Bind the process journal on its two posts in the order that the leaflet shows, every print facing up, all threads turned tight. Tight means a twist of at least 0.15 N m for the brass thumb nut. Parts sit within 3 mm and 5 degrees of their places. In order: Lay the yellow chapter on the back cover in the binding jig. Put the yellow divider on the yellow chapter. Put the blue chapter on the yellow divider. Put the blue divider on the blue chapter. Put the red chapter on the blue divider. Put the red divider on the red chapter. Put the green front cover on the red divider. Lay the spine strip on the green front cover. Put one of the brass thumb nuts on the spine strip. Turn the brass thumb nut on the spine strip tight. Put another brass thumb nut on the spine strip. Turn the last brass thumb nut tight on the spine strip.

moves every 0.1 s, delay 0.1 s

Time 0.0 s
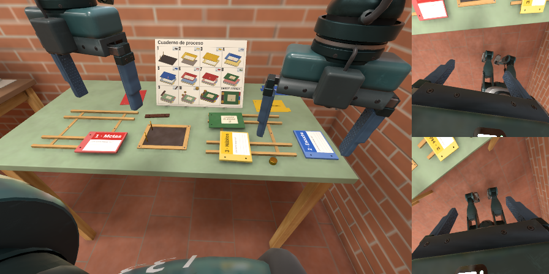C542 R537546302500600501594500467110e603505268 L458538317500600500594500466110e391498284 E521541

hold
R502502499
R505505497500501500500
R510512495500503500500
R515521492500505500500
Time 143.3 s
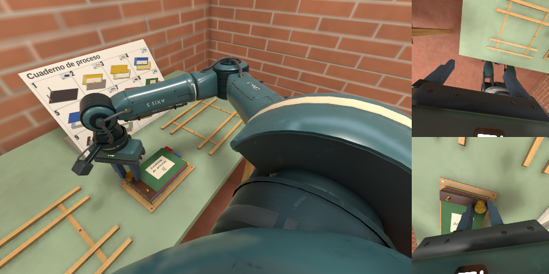C543 R447605322501600499401500488032e514548355 L406538211500600500558500581110e419497138 E446543

R500500500500441501500
R500499500500441500500
R500500500500441500500
R500500500500441501500
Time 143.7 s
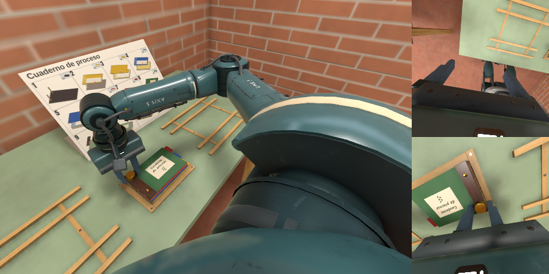C543 R447604322500600500447500415032e514546355 L406538211500600500558500581110e419497138 E446543

R500500500499441501500
R500500500499441500500
R500500500500441500500e498494500
R500500500500441501500
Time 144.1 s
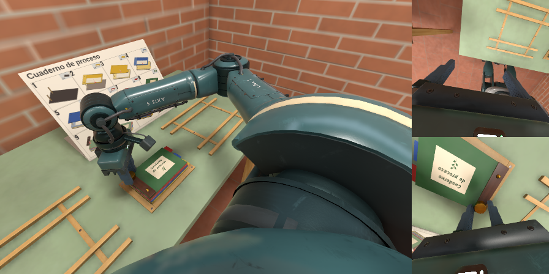C543 R447604322500600500533500405032e514545355 L406538211500600500558500581110e419497138 E446543

R500500500500441501500
R500500500500442500500
R500500500500441500500
R500499500500441500500
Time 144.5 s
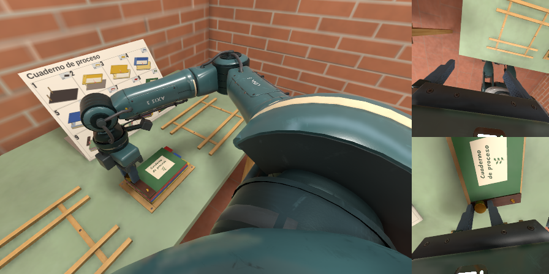C543 R447604322500600500594500466032e514544355 L406538211500600500558500581110e419497138 E446543

R500500500500441500500
R500500500500441500500e499496500
R500500500499441500500
R500500500499441500500
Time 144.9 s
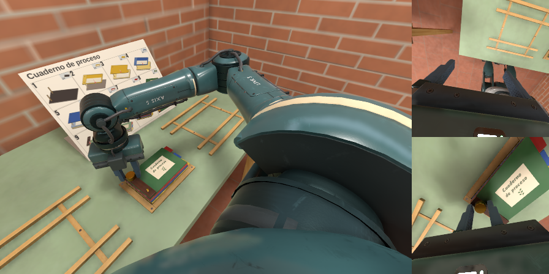C543 R447604322500600500585500552032e514543355 L406538211500600500558500581110e419497138 E446543

R500500500500441500500
R500500500500441501500
R500500500500441501500e500497500
R500500500500446500500
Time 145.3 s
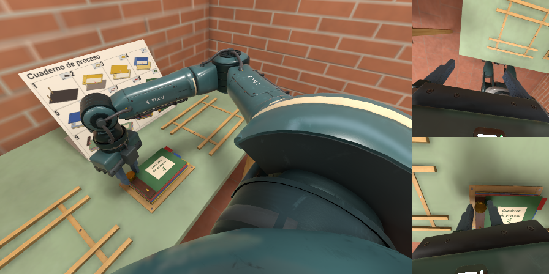C543 R447605322500600500503500600032e514543355 L406538211500600500558500581110e419497138 E446543

R500499500500456500500
R500500500500471500485
R500500500500487500500
hold
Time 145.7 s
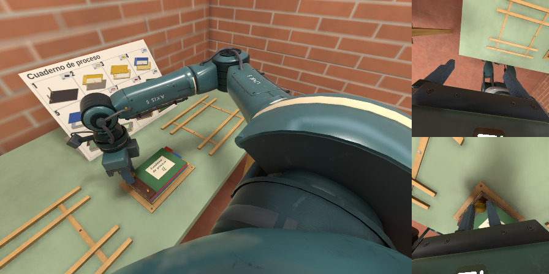C543 R447604322500600500468500595024e514543355 L406538211500600500558500581110e419497138 E446543

hold
R500500500500508500500
R500501500500522500500
R500501500500538500490
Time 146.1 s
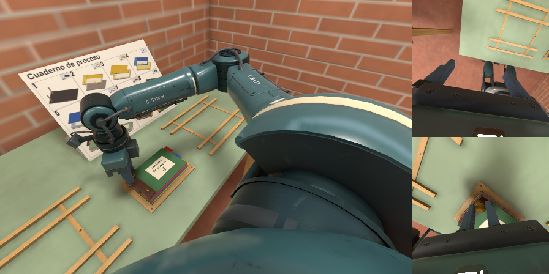C543 R447604322500600500489500599024e514543355 L406538211500600500558500581110e419497138 E446543

R500501500500551500500e500500500
R500501500500557499500
R500501500500559499500
R500501500500559500500
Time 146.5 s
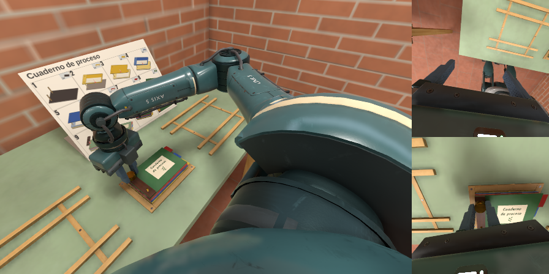C543 R447604322500600499559500581024e514543355 L406538211500600500558500581110e419497138 E446543

R500501500500559500500e500499500
R500501500500559499500
R500501500500559499500
R500501500500560499500
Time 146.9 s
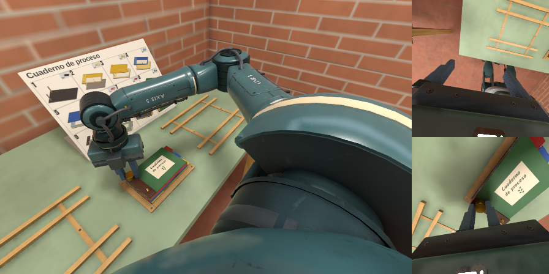C543 R447604322500600499600500505024e514543355 L406537211500600500558500581110e419497138 E446543

R500501500500560499500
R500501500500560499500
R500501500500560499500
R500501500500559499500e500500500
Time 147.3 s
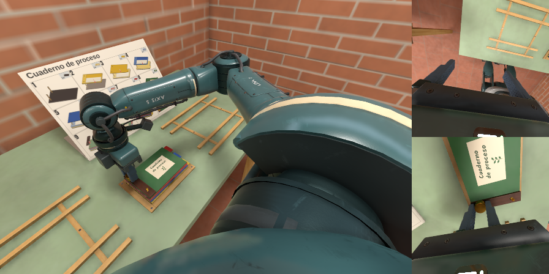C543 R447604322500600499566500425024e514545355 L406537211500600500558500581110e419497138 E446543

R500501500500560500500
R500501500501560500500
R500501500500560499500
R500501500500560499500
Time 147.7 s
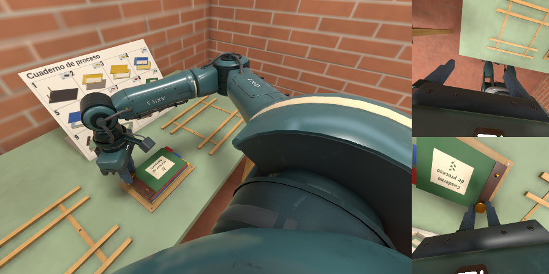C543 R447604322500600500484500401024e514546355 L406538211500600500558500581110e419497138 E446543

R500501500500560499500e500501500
R500501500500560500500
R500501500501560500500
R500501500500560500500
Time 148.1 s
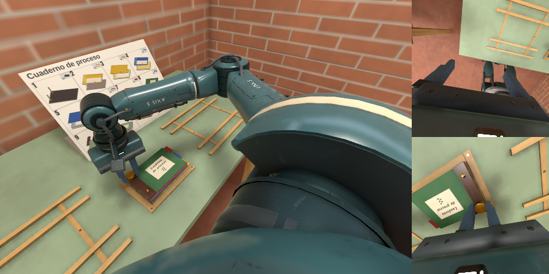C543 R447604322500600500413500451024e514547355 L406538211500600500558500581110e419497138 E446543

R500501500500560499500
R500501500500560499500e499499500
R501501500500560500500
R501500500500554500500
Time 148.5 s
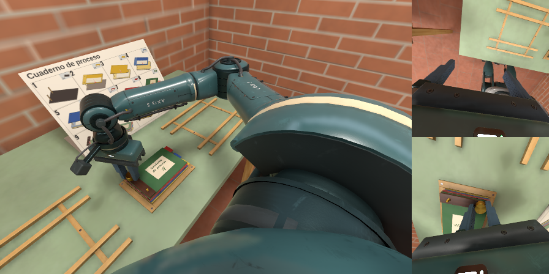C543 R447605322499600500411499546024e514547355 L406538211500600500558500581110e419497138 E446543

R501500500500545499500
R501500500500531499500
R501500500500514499500
hold
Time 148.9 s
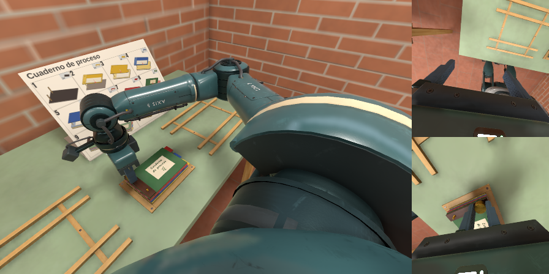C543 R447605322500600500433500574024e514548355 L406538211500600500558500581110e419497138 E446543

hold
R501500500500501500510
R501500500500501500508
hold
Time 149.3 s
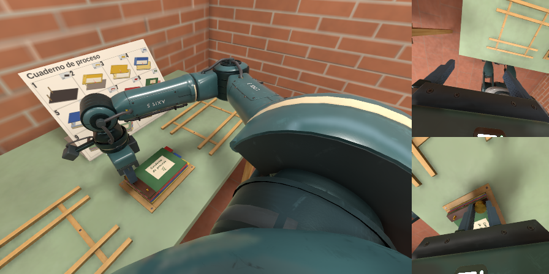C543 R447605322500600500434500575032e514549355 L406538211500600500558500581110e419497138 E446543

hold
R500500500499498500500
R500500500499487500500
R500500500500474500500
R499500499500462500500
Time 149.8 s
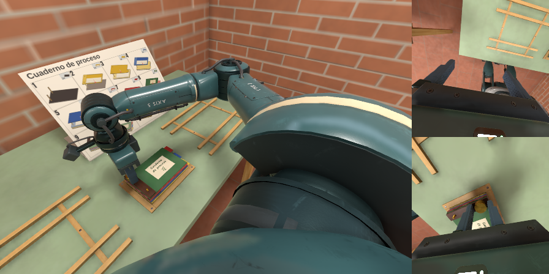C543 R447605322500600499424500565032e514549355 L406538211500600500558500581110e419497138 E446543

R499500499500454501500
R500500500500451501500
R501500501500450500500e501495501
R500499500500450500500
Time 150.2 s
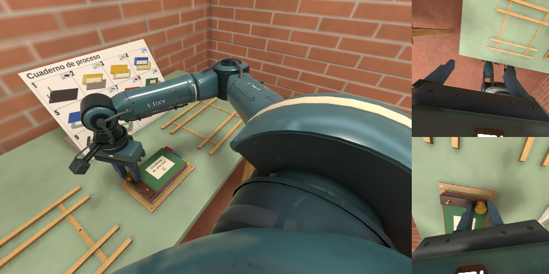C543 R447605322500600500400500502032e514548355 L406538211500600500558500581110e419497138 E446543

R499499500500451500500
R500500500500458500500
R500500500500468500485
R500500500500482500500
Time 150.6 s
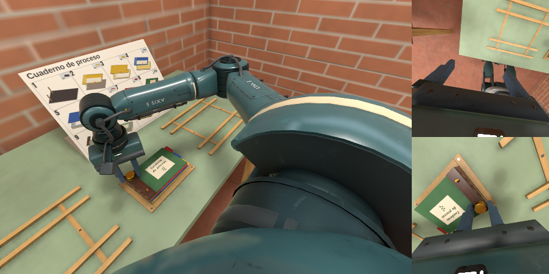C543 R447604322500600500420500439032e514547355 L406538211500600500558500581110e419497138 E446543

hold
hold
R500500500500502500500
R500501500500513500500
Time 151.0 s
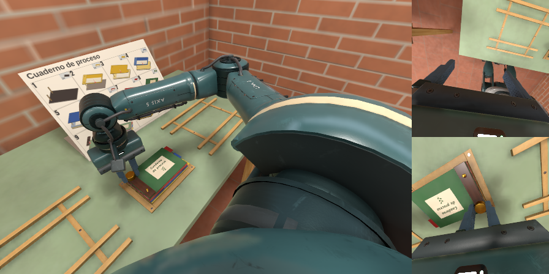C543 R447604322500600500427500432024e514547355 L406538211500600500558500581110e419497138 E446543

R500501500500526500490
R500501500500539500500e500499500
R500501500500547500500
R501501500500550500500
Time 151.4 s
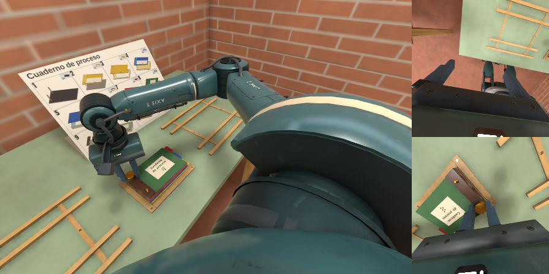C543 R447605322500600500405500470024e514547355 L406538211500600500558500581110e419497138 E446543

R501501500500551500500
R501500501500552499500
R501500501500550499500
R501500500500543500500e501501500
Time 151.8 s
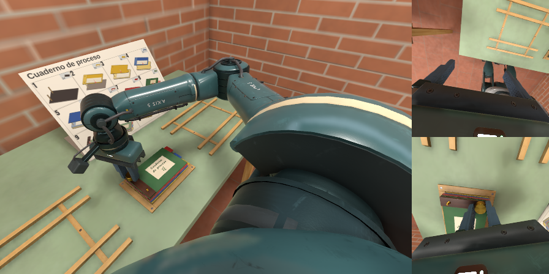C543 R447605322500600500410500543024e514549355 L406538211500600500558500581110e419497138 E446543

R501500500500533499500
R501500500500519499500
hold
R501500499500502500500
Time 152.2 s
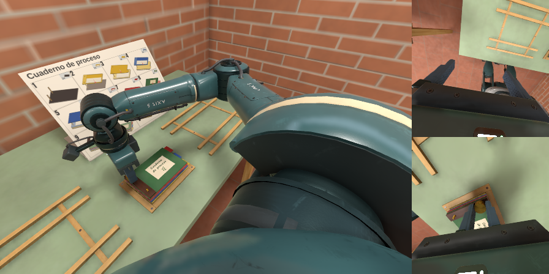C543 R447605322500600500433500574024e514549355 L406538211500600500558500581110e419497138 E446543

hold
hold
R500500500500500500511
hold
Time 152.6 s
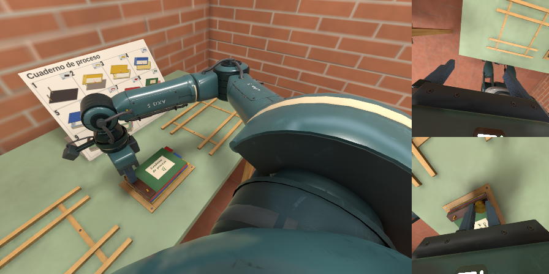C543 R447605322500600500434500575034e514549355 L406538211500600500558500581110e419497138 E446543

R500500500
hold
R500499500
R500494500
R500489500
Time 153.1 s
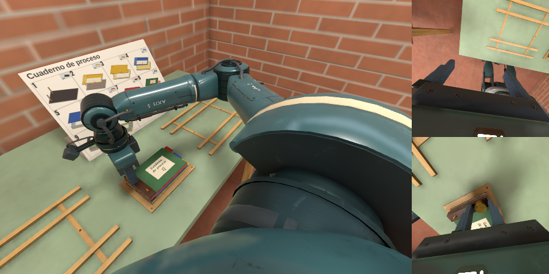C543 R447604322500600500434500575035e514548355 L406538211500600500558500581110e419497138 E446543

R500490500
R500493500
R500496500
hold
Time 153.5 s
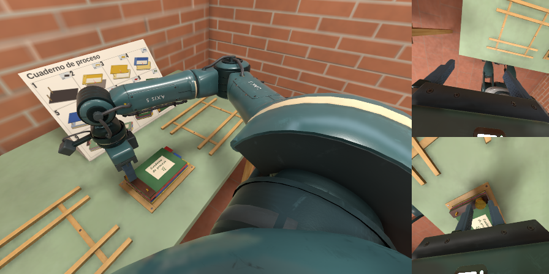C543 R447600322500600500434500575035e514547355 L406538211500600500558500581110e419497138 E446543

hold
R507500503500498500503
R517499507500495500500
R529499512500492500500
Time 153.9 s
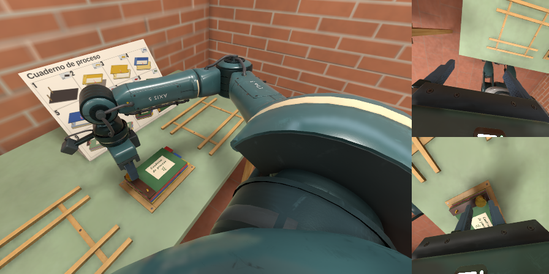C543 R450600323500600500431500573038e518547356 L406538211500600500558500581110e419497138 E446543

R539498516500489500500
R549498521499486500500
R557498524499484500500
R560498525500483499500
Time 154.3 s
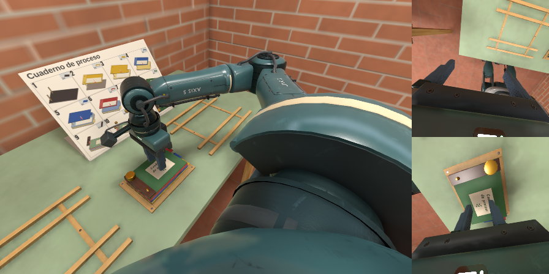C543 R471599332499600499418500557038e543544356 L406538211500600500558500581110e419497138 E446543

R561498525500482499500
R560498525500482500500
R560498525500482500500
R561499526500483499500
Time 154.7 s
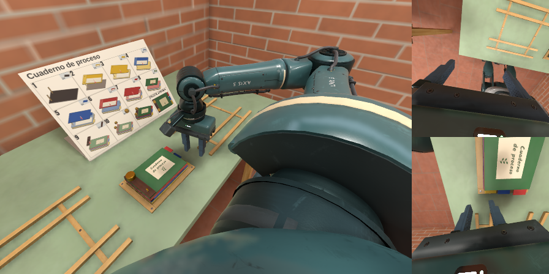C543 R500598345500600499405500530038e572539345 L406538211500600500558500581110e419497138 E446543

R561499526500483499500e550489459
R561499525500482500500e543491456
R560498525500482500500e535493458
R560499526500482499500e529494461
